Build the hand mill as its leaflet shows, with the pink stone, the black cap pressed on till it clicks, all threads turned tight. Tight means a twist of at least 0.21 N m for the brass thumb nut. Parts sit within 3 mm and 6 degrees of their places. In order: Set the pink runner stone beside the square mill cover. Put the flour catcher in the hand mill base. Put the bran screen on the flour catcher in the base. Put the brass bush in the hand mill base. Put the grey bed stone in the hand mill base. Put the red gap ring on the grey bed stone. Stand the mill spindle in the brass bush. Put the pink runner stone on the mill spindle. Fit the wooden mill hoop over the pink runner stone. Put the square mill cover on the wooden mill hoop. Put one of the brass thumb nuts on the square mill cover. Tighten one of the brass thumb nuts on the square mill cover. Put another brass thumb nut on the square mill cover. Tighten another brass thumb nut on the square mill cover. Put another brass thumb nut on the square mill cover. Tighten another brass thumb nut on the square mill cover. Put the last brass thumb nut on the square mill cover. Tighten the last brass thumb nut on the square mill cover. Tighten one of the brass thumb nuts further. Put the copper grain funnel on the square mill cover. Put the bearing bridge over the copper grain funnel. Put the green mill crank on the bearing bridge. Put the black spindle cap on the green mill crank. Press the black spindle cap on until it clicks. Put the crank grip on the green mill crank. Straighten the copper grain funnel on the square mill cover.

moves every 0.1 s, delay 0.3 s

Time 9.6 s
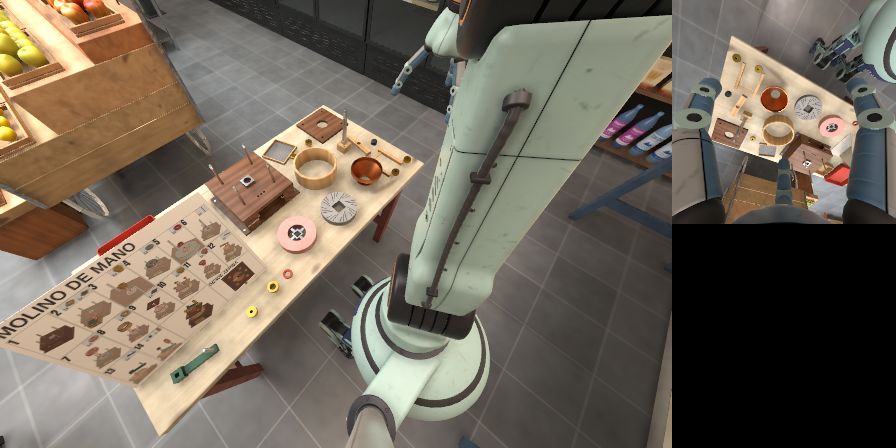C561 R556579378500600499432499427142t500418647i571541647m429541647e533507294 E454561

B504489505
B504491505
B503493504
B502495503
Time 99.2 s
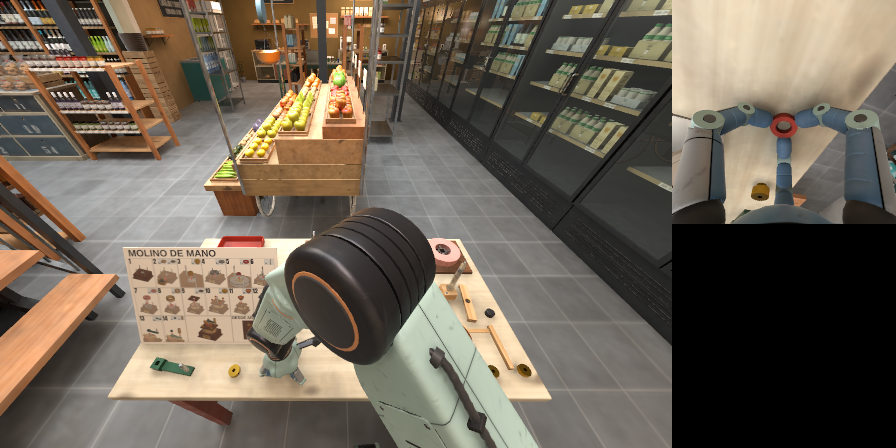C541 R469681301500600500484500401027t500478633i519511633m482511633e508542281 E500541

Ri494497497
Rm506497497
hold
Ri495497497
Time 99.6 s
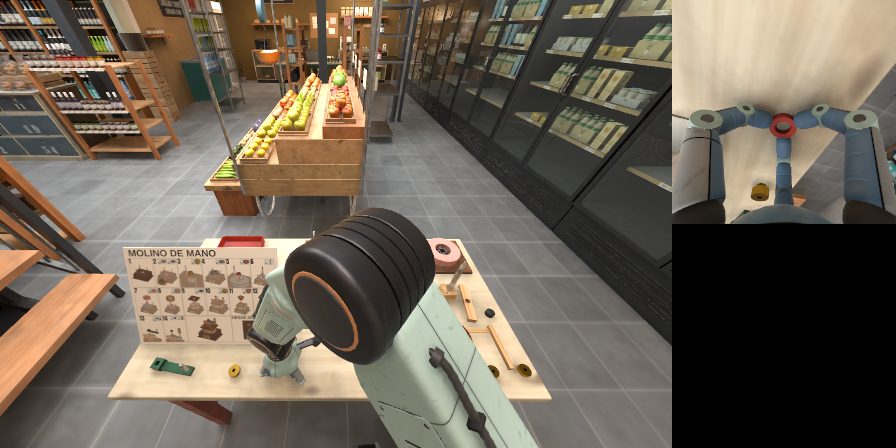C541 R469681301500600500484500401026t500478632i518510631m483510632e508542281 E500541

hold
hold
R501488503
R502475507
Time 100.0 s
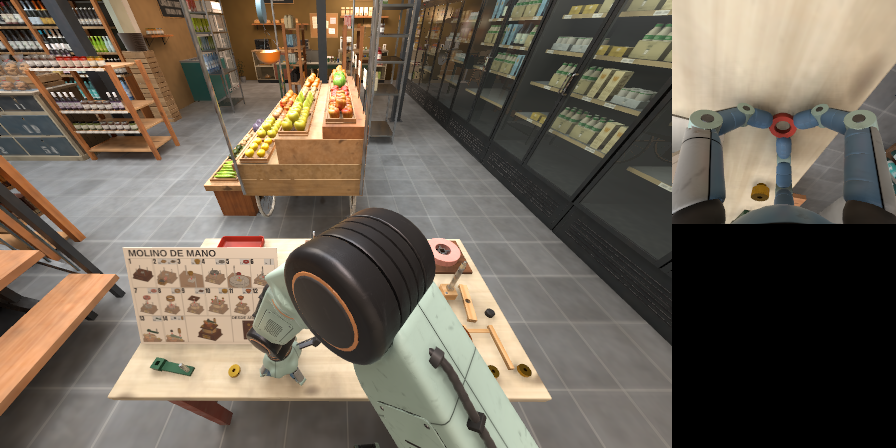C541 R469681301500600500484500401025t500478632i518510631m483510631e508542281 E500541

R506466516500501500500
R510462526
R513462532500502499500
R513461536500502499500
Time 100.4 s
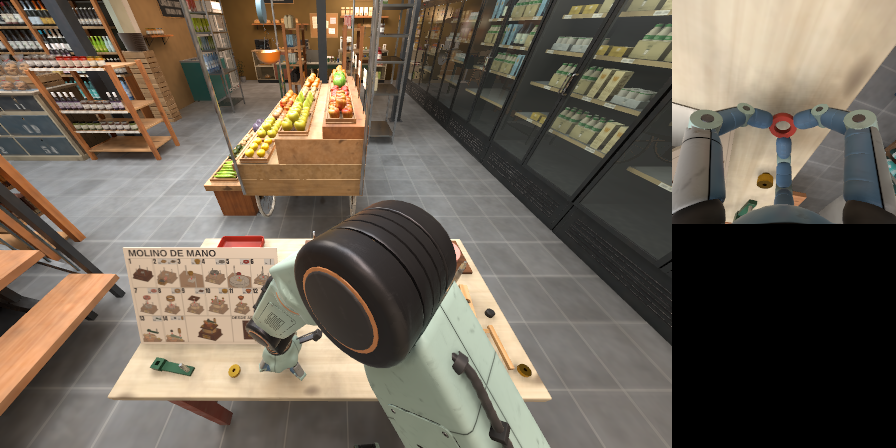C541 R470674303499600500484500401025t500478632i518510631m483510631e511539280 E500541

R514463537500502499500
R515464538500502499500
R515465539501503499500
R514467539501503499500
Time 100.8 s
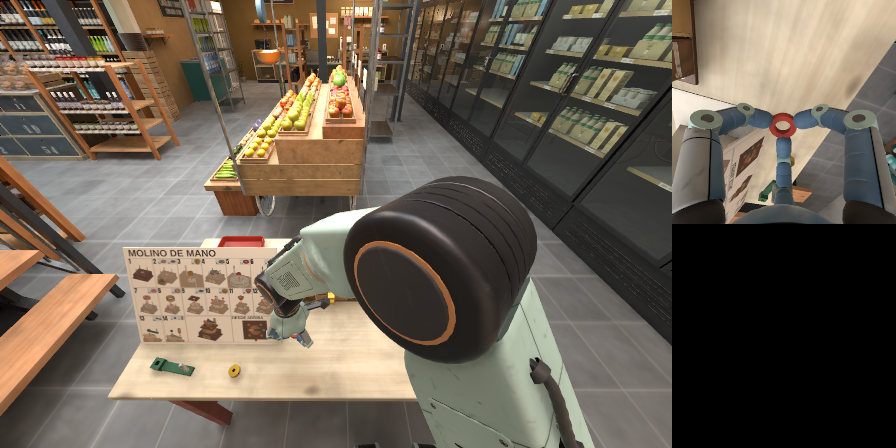C541 R475657318500600500482500402025t500478632i518510631m483510631e521532278 E500541

R515471541501503499500i495496497m505497498
R516475543501504499500
R517478545501504499500
R518480547501503499500
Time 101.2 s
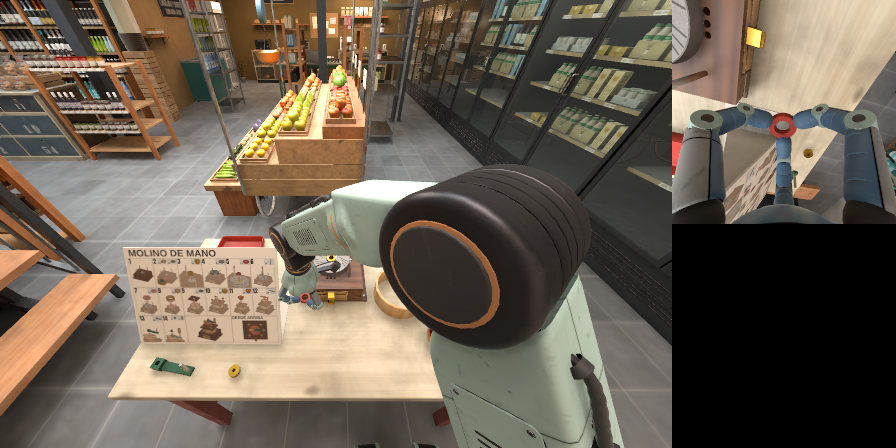C541 R481642335501600501478501403025t500478632i518510631m483510631e527530279 E500541

R518486549501503500500
R518494549501504500500
R518503549501503499500
R517512547501502499500
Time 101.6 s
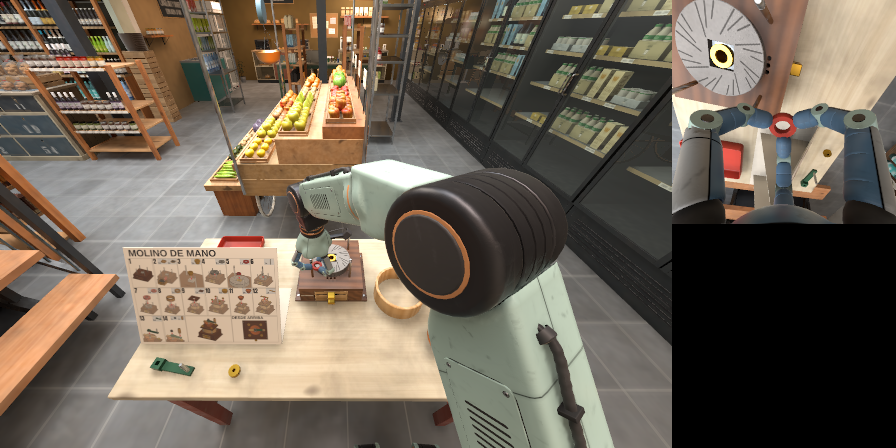C541 R488632355501600501472502404025t500478632i518509631m483509632e530534285 E500541

R513526535501502500500
R508536521
R503534509
R501526503
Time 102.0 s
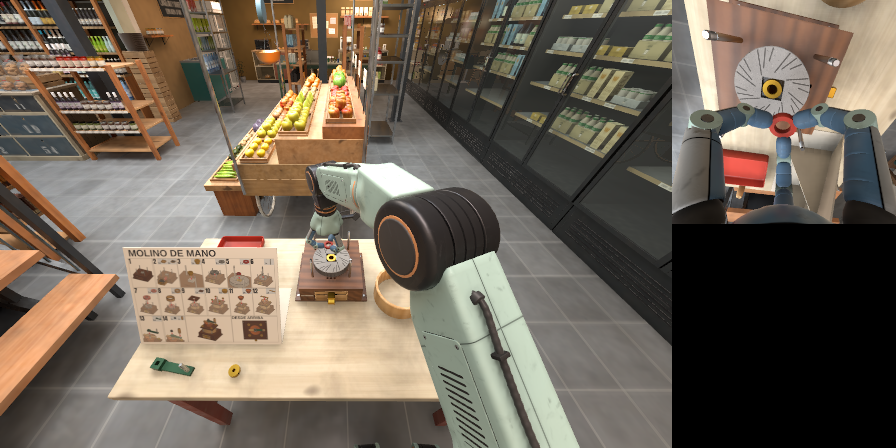C541 R496635376502600501468502405025t500478632i518509631m483509632e530546298 E500541

R500513500
hold
hold
hold
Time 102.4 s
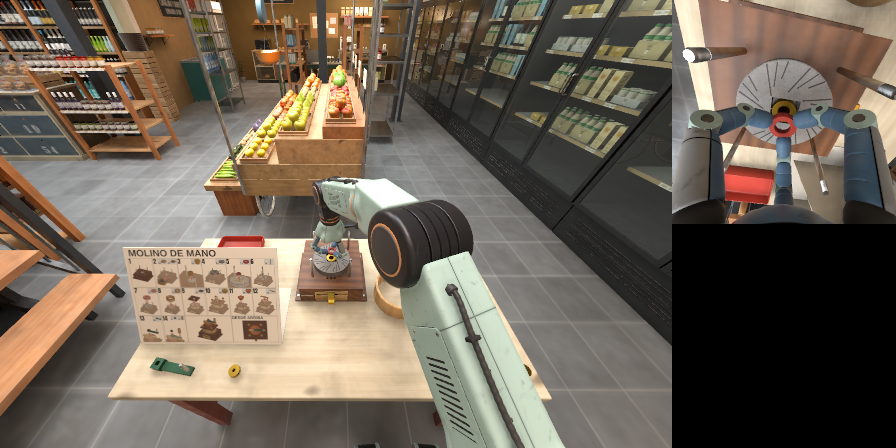C541 R497648380502600502468502405025t500478632i518509631m483509632e529554304 E500541

hold
Ri495496497m505496496
hold
hold
R500507500500500501500
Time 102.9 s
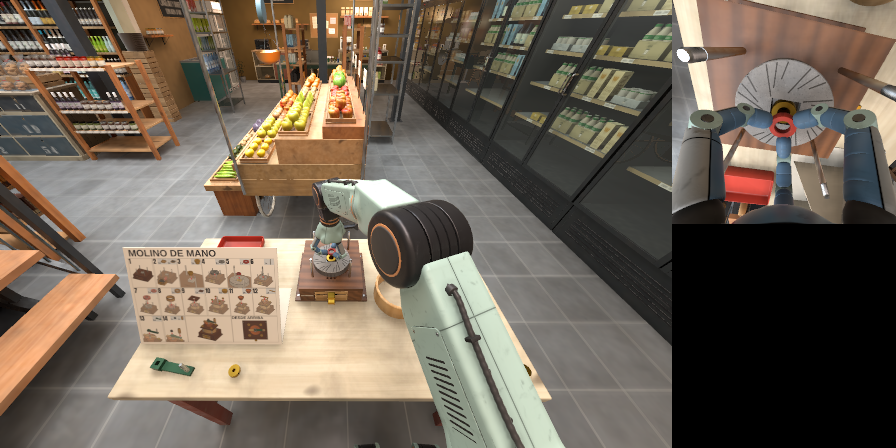C541 R497648380502600502468503405025t500478632i518509631m483509632e529554304 E500541

R499514500500500503500
R499515500
R500511499
hold
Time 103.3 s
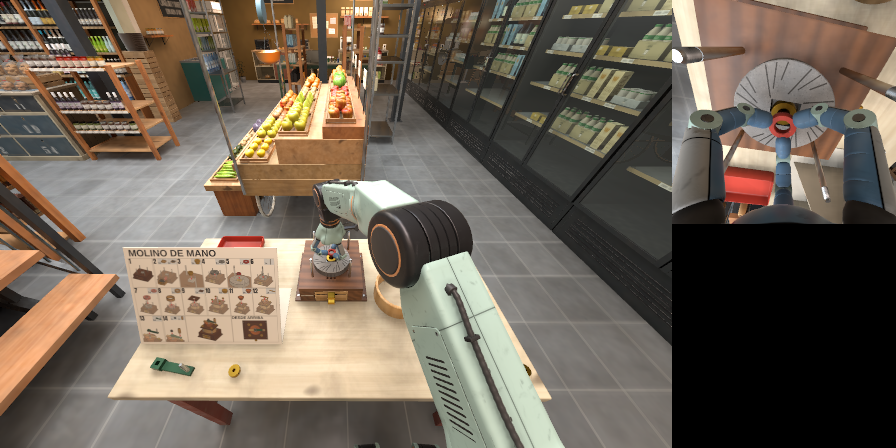C541 R497650380501600502468502405025t500478632i518509631m483509631e529555304 E500541

hold
hold
R500501501
Rm504498498
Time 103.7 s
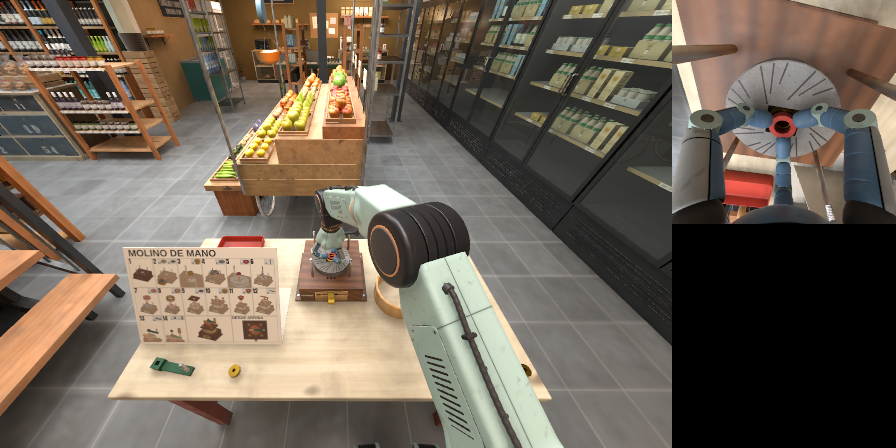C541 R497654379499600502468502405025t500478632i518509631m483509631e529556305 E500541

hold
hold
R500502500
R500503500
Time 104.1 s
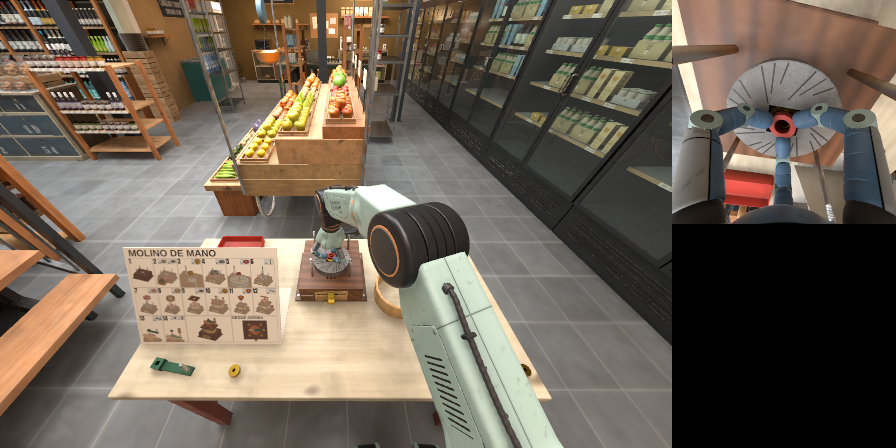C541 R497654380499600502468502405025t500478631i518509631m483508631e529556305 E500541

hold
hold
Rt500502499i496497498m504498498
Rt500501500i499499500m501499500
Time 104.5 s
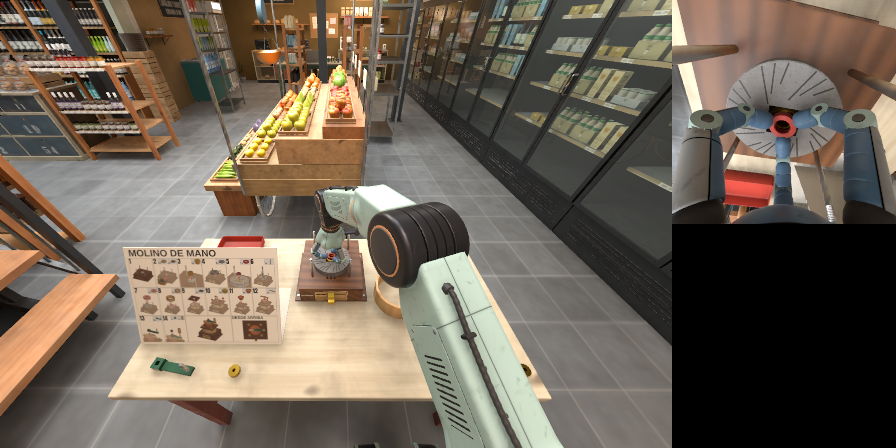C541 R497654380499600503468502405025t500478631i518509631m483509631e529556305 E500541

Rt500499500i501500500m499501500
Rt500497500i503502500m497502500
Rt500494501i504502500m496502500
Rt500493502i506504500m493504500
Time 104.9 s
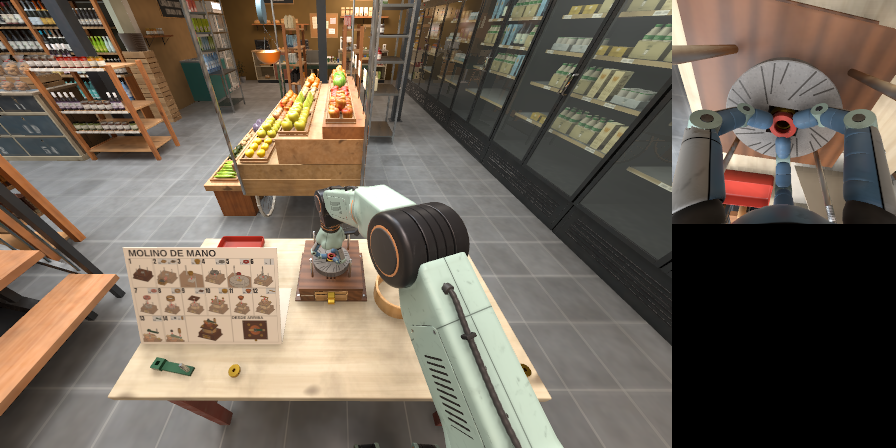C541 R497654380499600503468502405025t500478631i518509632m483509632e529556305 E500541

Rt500496501i505504501m495504501
Ri505504502
hold
Ri503503501
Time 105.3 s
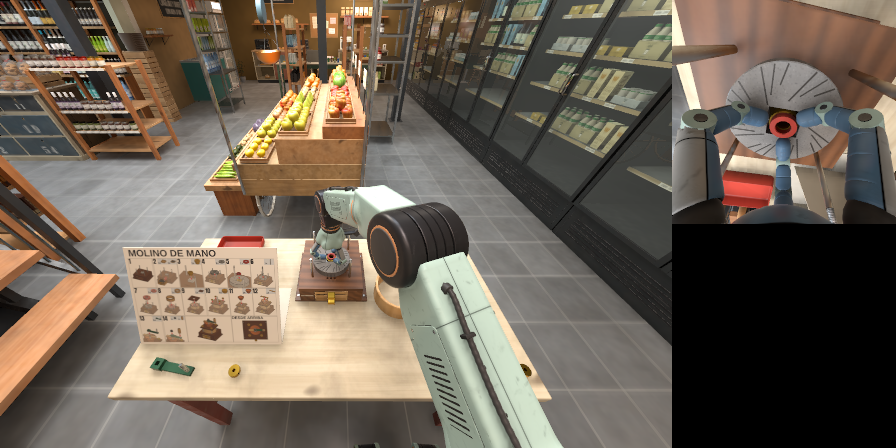C541 R497655380499600502468502405037t500472632i523512631m478512632e529557305 E500541

hold
Ri502502501
Ri502502502
R500499500i501501502
R500491500
R500482500
R500473500t500500501i499499500
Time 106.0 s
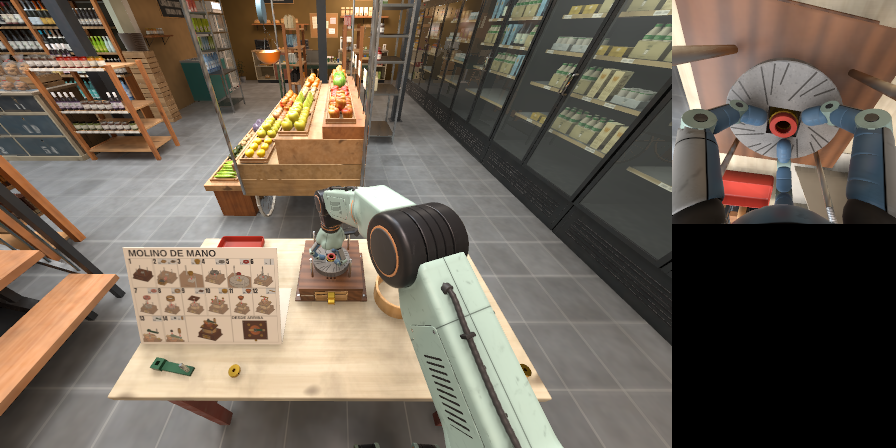C541 R497655380499600502468502405041t500471632i525515632m476514632e529557305 E500541

R500467500i498499499
R500465500
R500467500i499499499
R500475500
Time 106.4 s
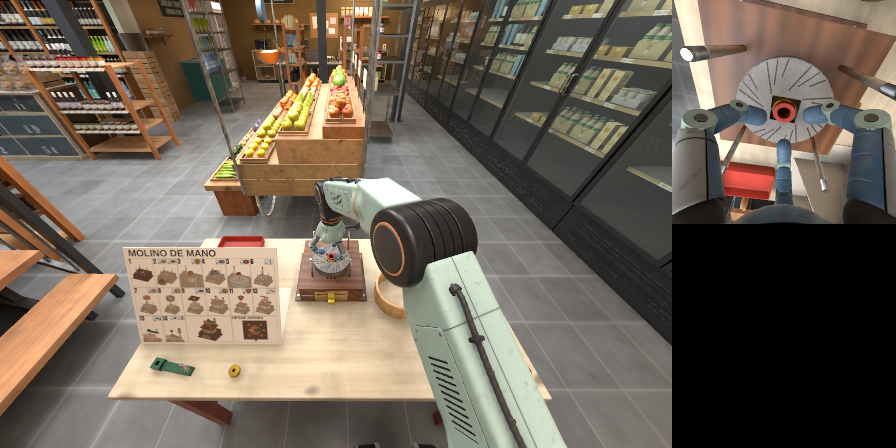C541 R497646380499600503468502405042t500471632i526515634m476514633e530554303 E500541

R500482500
R500491500
hold
R500500500
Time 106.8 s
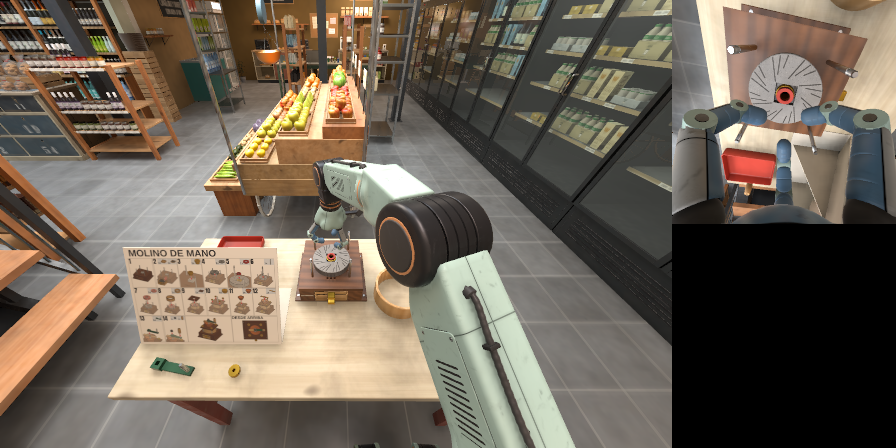C541 R497633380499600503468502405041t500471633i525515633m476514633e531549301 E500541

R500500500
hold
Rt500494505i505503505m494503505
Rt500481513i519511514m480512514
Rt500459515i531518515m468518515
Rt500456508i536521509m464521509
Rt500468501
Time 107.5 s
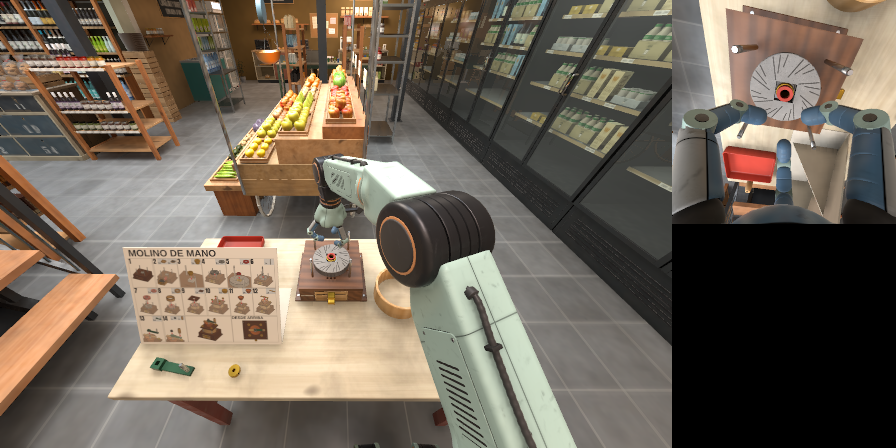C541 R497631380499600502468502405043t500470634i526515634m475515634e531549300 E500541

Rt500484498i518510498m483510498
hold
hold
R507493499500501500500t500505500i495497500m505497500
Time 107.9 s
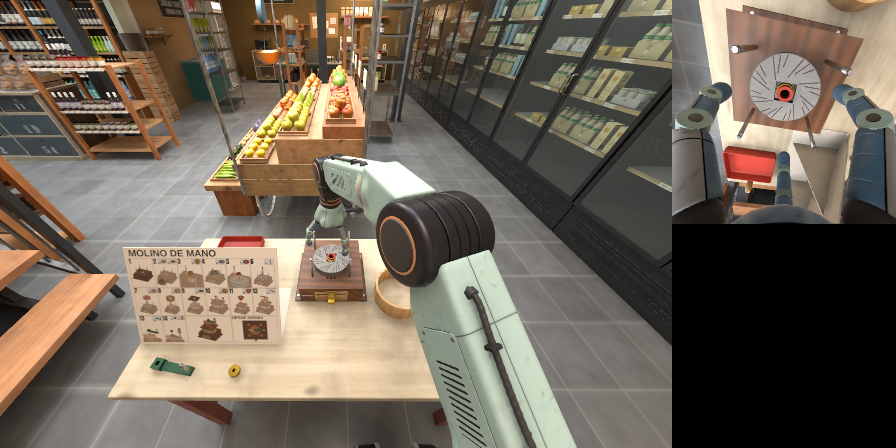C541 R497631380499600502468502405131t500424648i562536648m437536648e531549300 E500541

R516488497t500513500i490494500m510494500
R530489494500503500500i490494500m510494500
R542493492500505500500t500509499i491495499m509495499
R549496490500506500500t500506499i491495499m509495499
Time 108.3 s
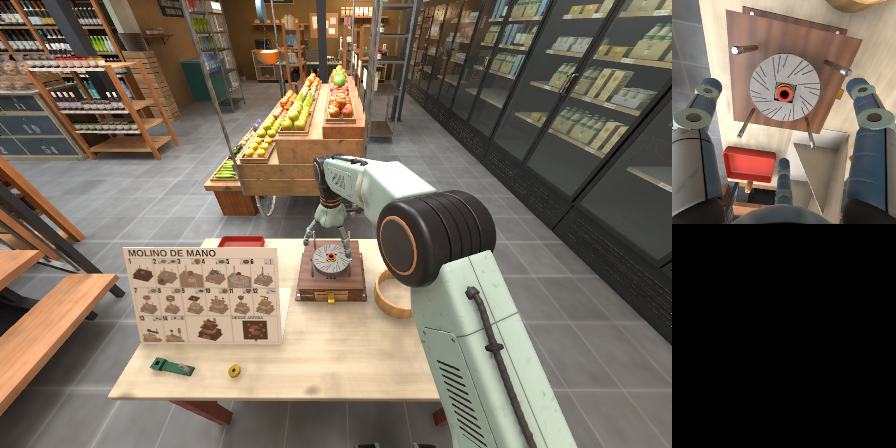C541 R498630379499600502467502406142t500419647i570540647m431540647e532548300 E500541

R550498490499506500500t500505500i491495500m509495500
R551499490499507500500t500506500i490494500m510494500
R550499490499508500500t500507500i489494500m511494500
R550498490499509499500t500508500i490494500m510494500
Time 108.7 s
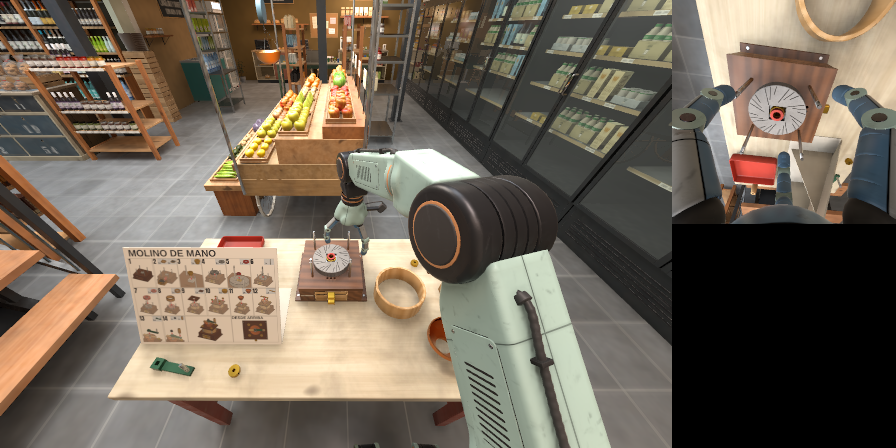C541 R514627377499600503461502408115t500433647i556533647m444532647e540539295 E500541

R551498490499509499500t500508500i490494500m510494500
R550499490499509499500t500508500i490494500m510494500
R549499491499509500500t500508500i490494500m510494500
R550499491499509500500t500508500i490494500m510494500
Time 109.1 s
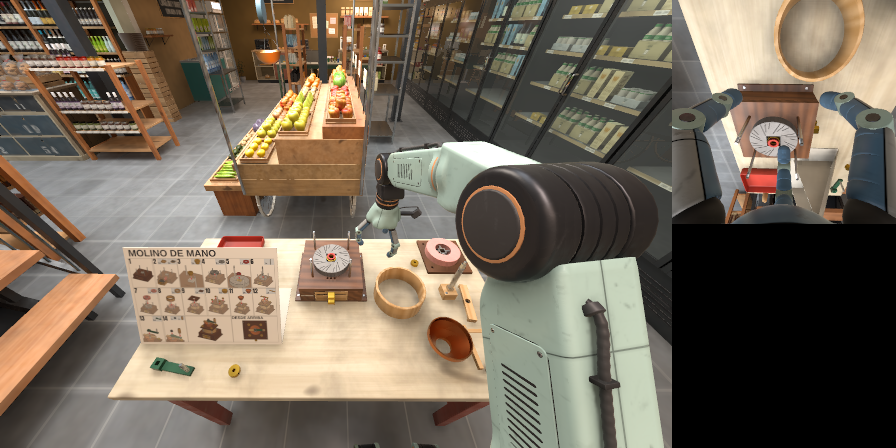C541 R537626373499600502450501413091t500441647i545526647m456525647e550533290 E500541

R551498490500509499500t500511500i489494500m511494500
R550498490500508499500t500512500i489494500m510494500
R550499490499508499500t500512500i495497500m505497500
R551499490499507499500t500512500i496497500m504498500
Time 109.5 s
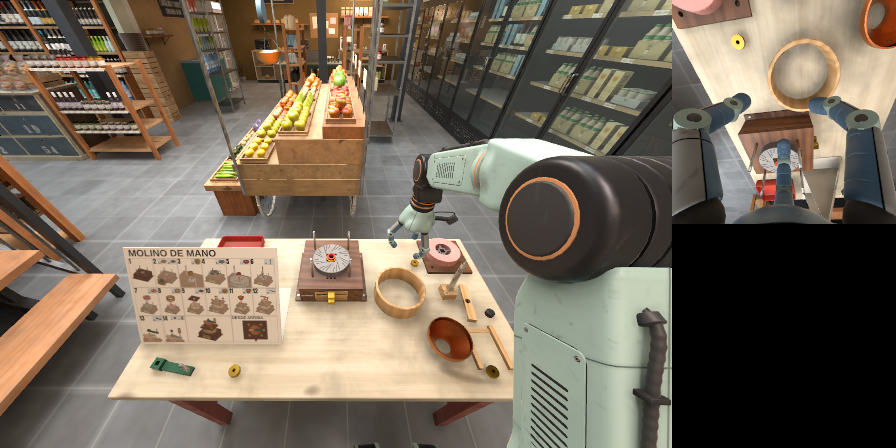C541 R559626369499600501439500421067t500451647i533519647m467519647e558530287 E500541

R549500490499506499500t500509500i499499500m501500500
R547501491499506499500t500503499i493496498m507496498
R541504492500505499500t500504500i499500500m501499500
R529509495t500503499i497498499m503498499
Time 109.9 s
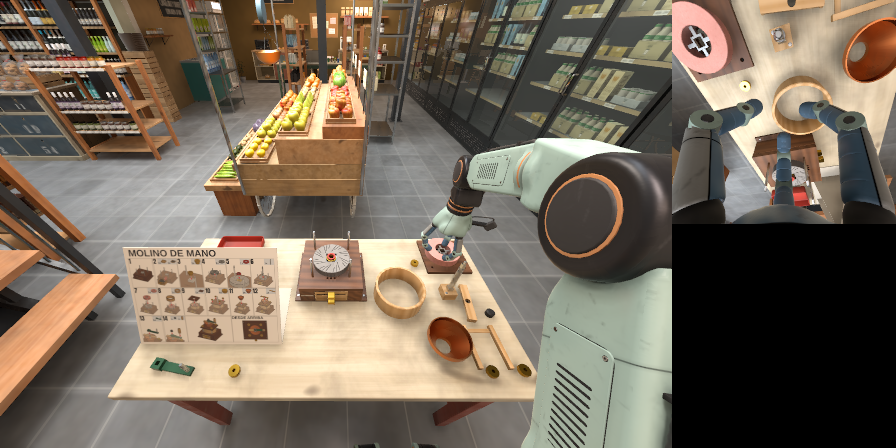C541 R581625365499600500430500429044t500466647i525514647m476514647e565529285 E500541

R514512498t500507498i495497498m505497498
R505508499t500501500i499500500m501500500
R501503499t500501501i502502501m497502501
R500500500500501500500
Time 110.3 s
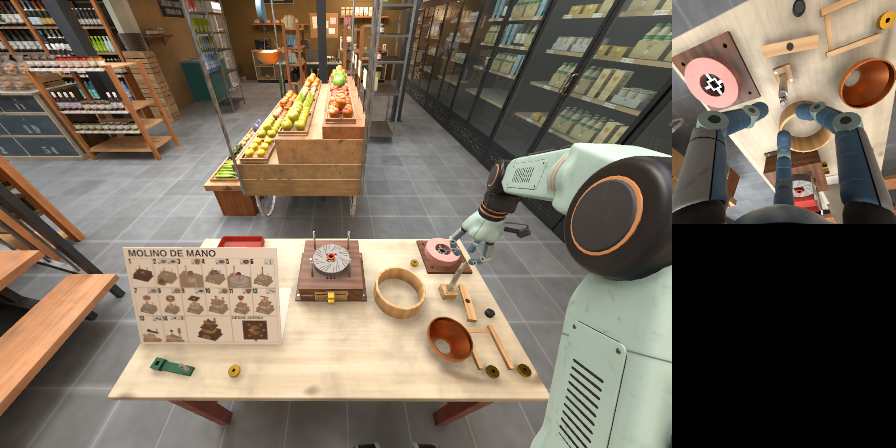C541 R598627362500600500425500434035t500472646i521512646m479512646e571531286 E500541

Ri503502501
hold
hold
hold
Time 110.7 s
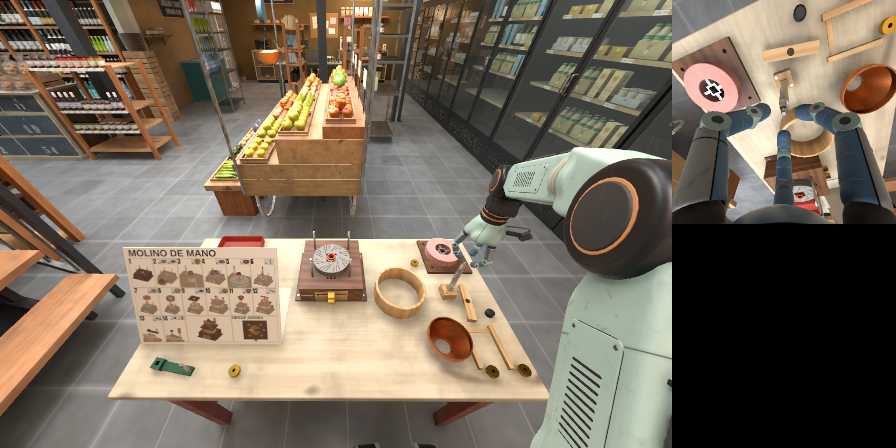C541 R600629361500600500425500434034t500474647i521512646m479512646e572531286 E500541

R500512500t500505500i496497500m504498500
R499524501
R499529501t500505500i496497500m504498500
R500530500t500502499i498499499m502499499
R500531500t500505498i494497497m506496497
